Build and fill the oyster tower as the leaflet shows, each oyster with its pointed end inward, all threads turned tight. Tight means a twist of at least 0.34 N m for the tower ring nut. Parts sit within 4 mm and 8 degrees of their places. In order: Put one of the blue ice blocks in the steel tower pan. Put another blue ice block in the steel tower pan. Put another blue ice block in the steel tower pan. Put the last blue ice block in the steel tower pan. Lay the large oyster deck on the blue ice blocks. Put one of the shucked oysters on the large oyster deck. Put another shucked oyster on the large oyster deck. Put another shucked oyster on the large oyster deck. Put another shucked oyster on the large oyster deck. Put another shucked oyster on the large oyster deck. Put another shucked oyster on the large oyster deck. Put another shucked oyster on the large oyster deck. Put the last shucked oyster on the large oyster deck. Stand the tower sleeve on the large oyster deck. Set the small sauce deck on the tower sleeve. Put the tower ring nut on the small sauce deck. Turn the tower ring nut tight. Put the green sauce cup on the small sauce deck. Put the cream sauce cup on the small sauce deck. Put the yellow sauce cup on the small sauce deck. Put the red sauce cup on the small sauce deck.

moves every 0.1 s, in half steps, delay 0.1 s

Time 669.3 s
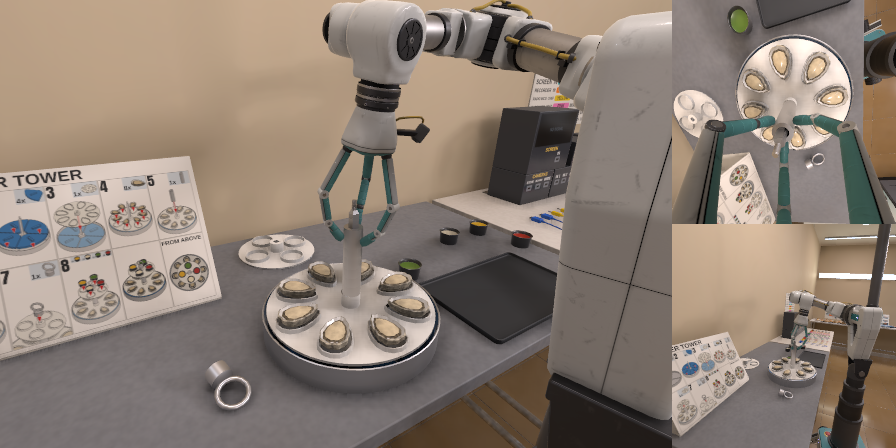C523 R513565387488599510480507402035t500476699i521512700m479512699e580486444

Rt500495500
Rt500498501i502501500m498501500
Rt500499501m499501500
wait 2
R501480494
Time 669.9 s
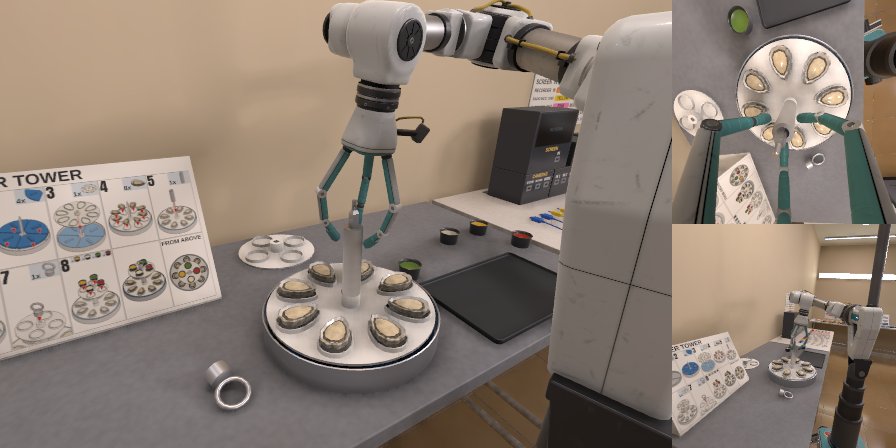C523 R513565387488599510480507402046t500471700i525514700m475515699e580486444

R504462496t500498500i502501500m498501500
R506444503t500497500i503502500m497502500
R506436518500498498500
R499440552500496498500
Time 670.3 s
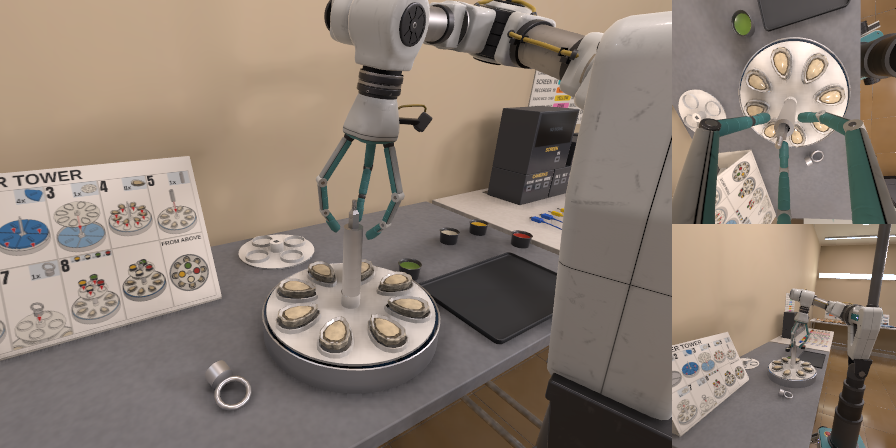C523 R513558388488599510480508402051t500468700i528516700m472516699e583484444

R489448588498494496500
R474466619498492496500e563514512
R462486641497492494500e554522513
R449506650497490494500
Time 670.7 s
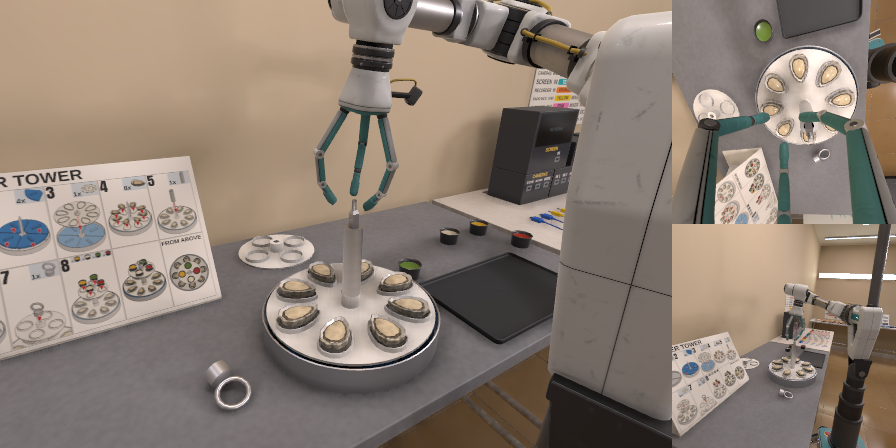C523 R510552403490599508484506401052t500468700i528516700m472517699e591485446

R441524651497490494500
R432538645497490494500
R426550640497490494500
R417560631497488494500
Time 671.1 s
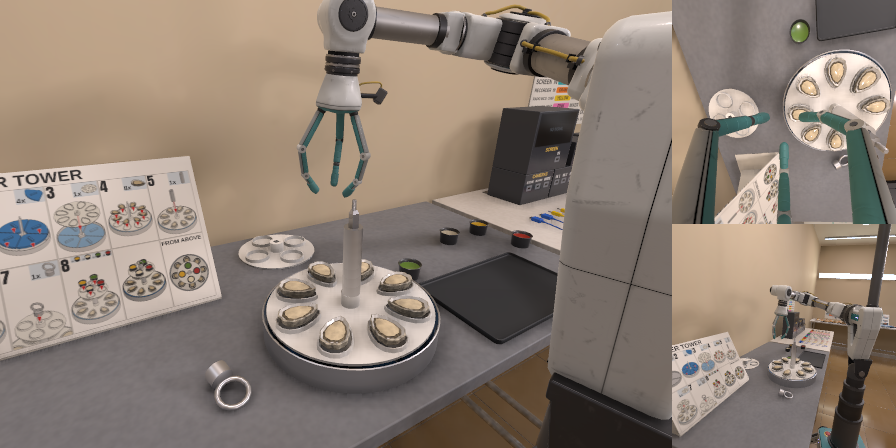C523 R501557426494600505490504401052t500468700i528516700m472517699e590490447

R412568625499488494500
R407576616500488496500e417538490
R404584608500490496500
R403592598500490496500
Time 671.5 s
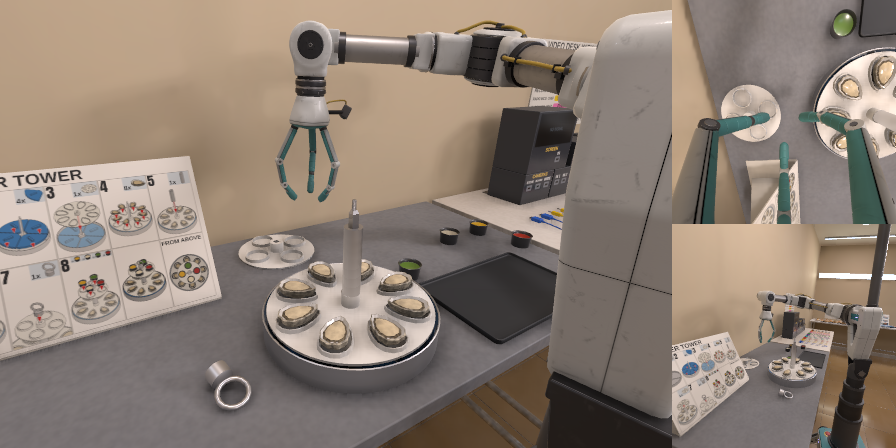C523 R487568445497600502496502400052t500468700i528516700m472517699e578496446

R402602588498490496500
R409608573498490498500
R417606559500492498500
R440592538502494500500
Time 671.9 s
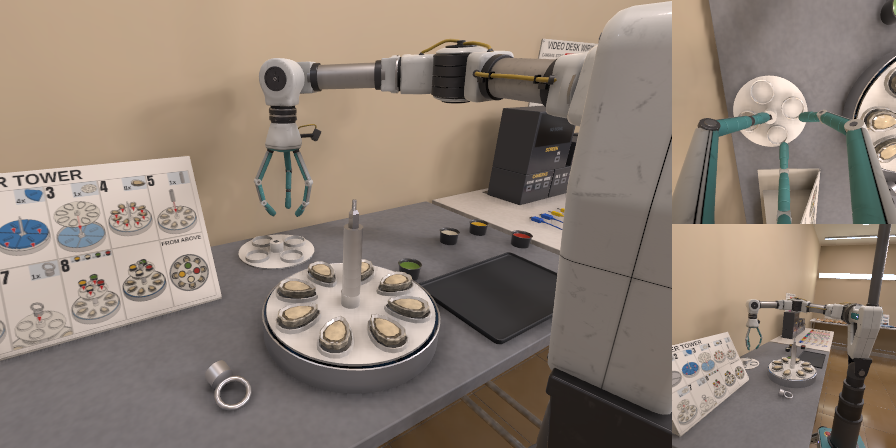C523 R473584458500600500501500400052t500468700i528516700m472517699e561505440

R460572522502496500500
R479548508
R490526503
hold
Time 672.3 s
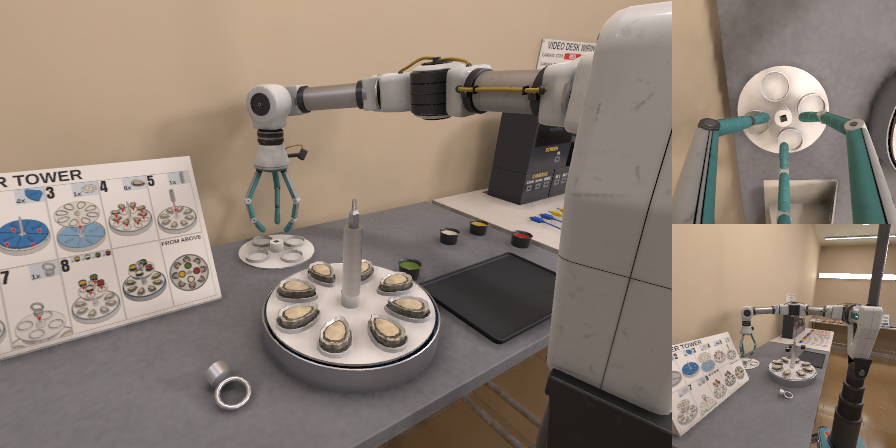C523 R468594461500600500503500400052t500468700i528516700m472517699e554511436

hold
hold
hold
R500512496
R500526496
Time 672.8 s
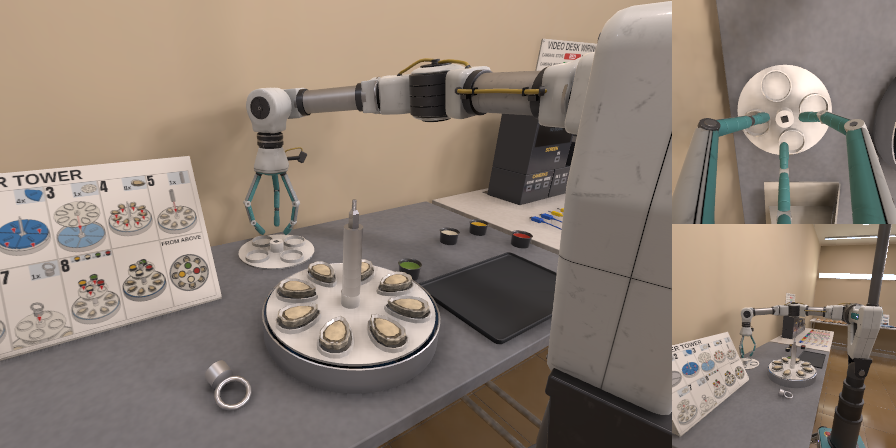C523 R468595461500600500503500400052t500468700i528516700m472517699e553511436

R500542496
R500548496500498500500
R500546496
R500538496
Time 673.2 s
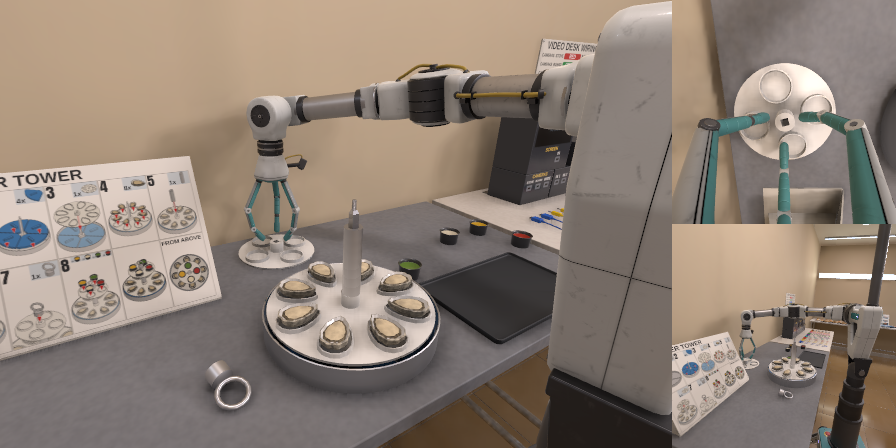C523 R468601461500600500503500400052t500468700i528516700m472517699e553515436

R500524498
hold
hold
Rt500504500i497498500m502499500
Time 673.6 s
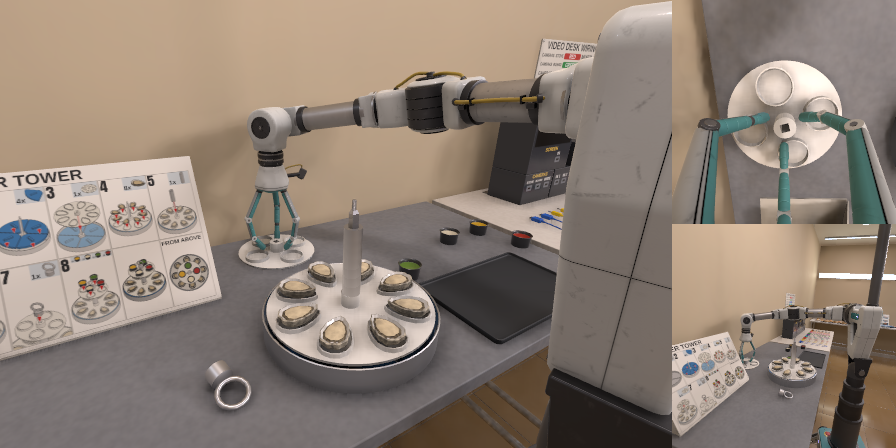C523 R467605461500600500504500400052t500468700i528516700m472517699e552517435

Rt500506500i495497500m504497500
Rt500506500
R502498496t500506500i495497500m504498500
Rt500506500i495497500m504498500
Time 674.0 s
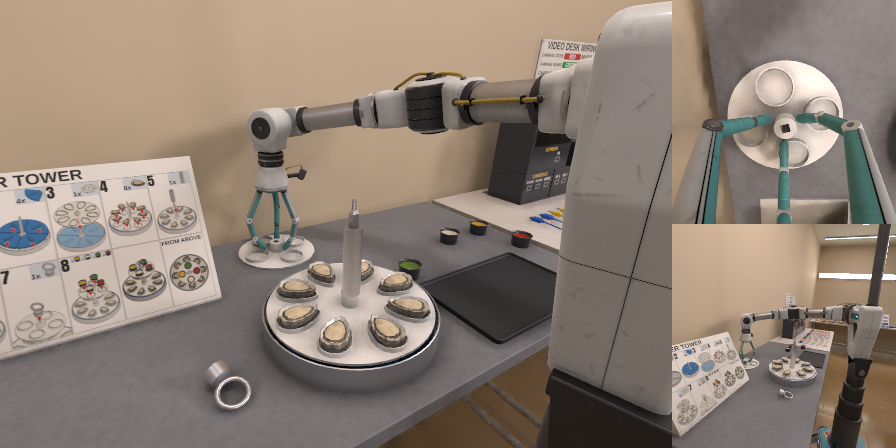C523 R467605461500600500504500400041t500474700i523514700m475514699e552517435

Rt500506500i495497500m504498500
Rt500506500i499500500m504498500
Rt500501499m504498500
Rt500500499m504498500
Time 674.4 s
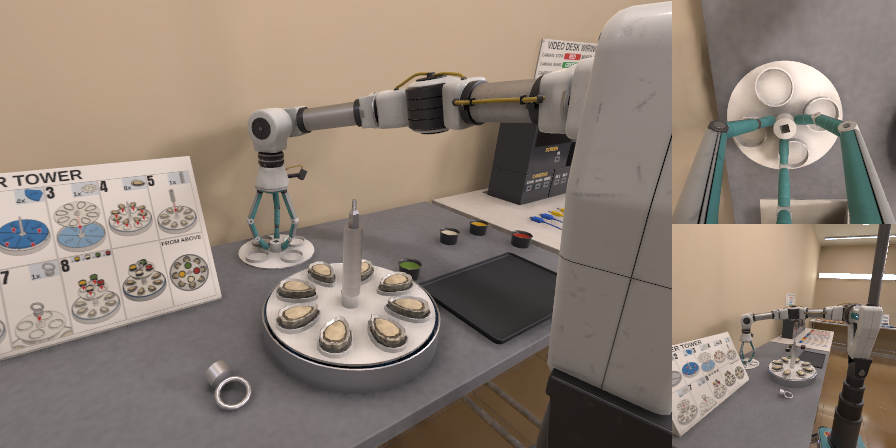C523 R468605461500600500504500400033t500480700i521513700m480512699e552517435

Rm504498500
Rm504498500
Rt500507498i491494497m507496497
Rt500513496i484490494m514492495
Rt500516495i480488493m517490493
hold
Rt500514496i482488494
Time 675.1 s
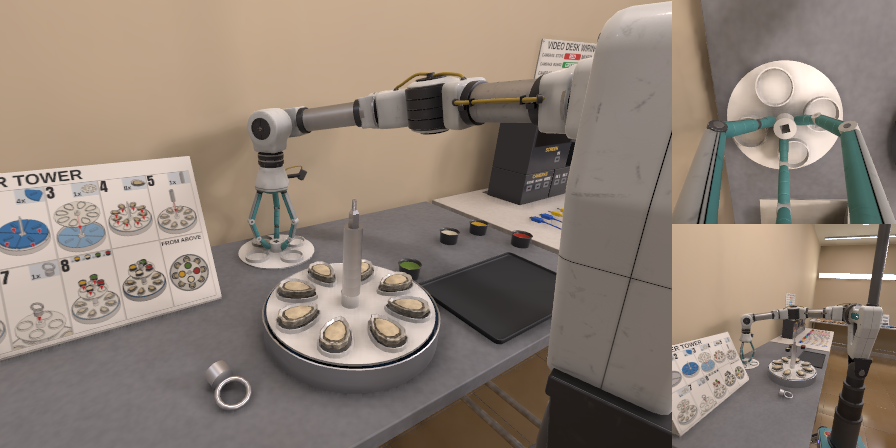C523 R467605461500600500504500400028t500480699i519512699m484509699e552517435

R500492496
R500478496
R501458494
R508432483500502502500
R519412470500504500500m517491494
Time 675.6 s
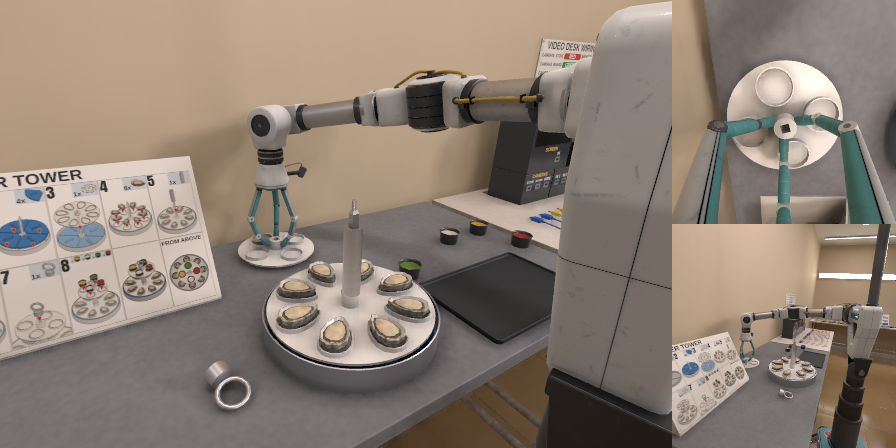C523 R467601461500600500503500400028t500481699i520512699m484509699e553515436

R528398455500506500500t500516495i479486492m519490492
R533392446500508500500t500518494i477484491m522488491
R536392438500508500500t500520493i474483489m524487490
R538394434500508500500
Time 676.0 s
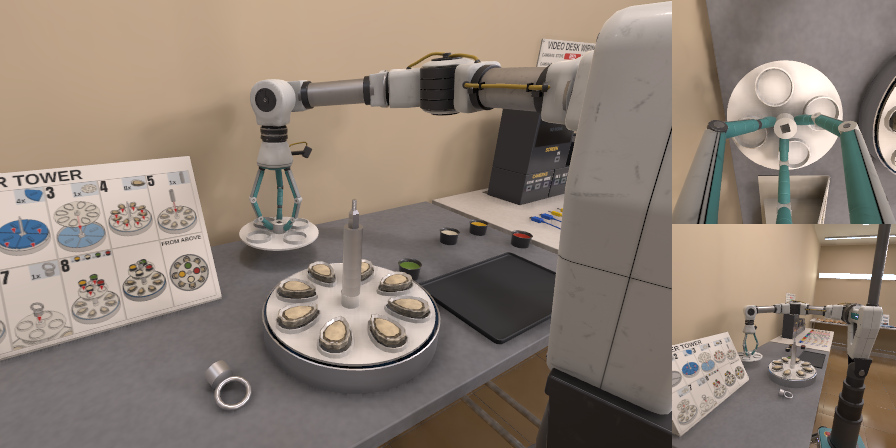C523 R472586454499600501500501400027t500481698i520512699m485509699e561506440

R539394432500508498500
R541396430500508498500
R543398425498510498500
R545402423498510498500
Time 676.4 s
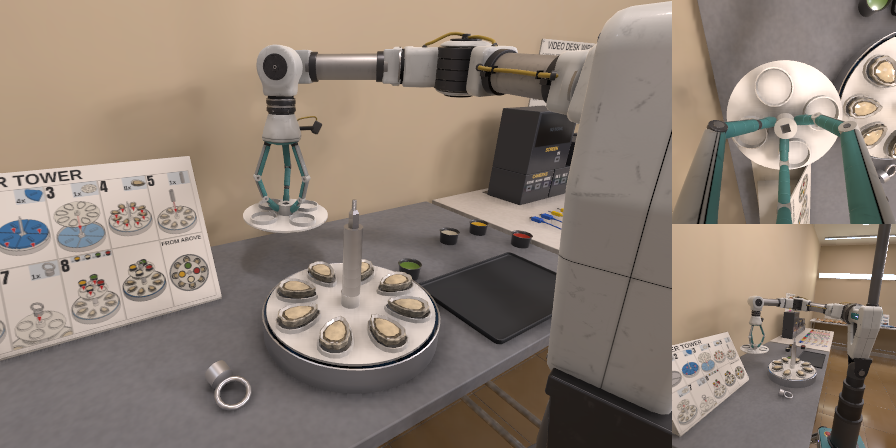C523 R478571444499600501495501400027t500481698i520512699m485509699e568498443

R546404421498510498500
R546406421500510500500
R548410417500510498500
R550412417500510498500e532456501
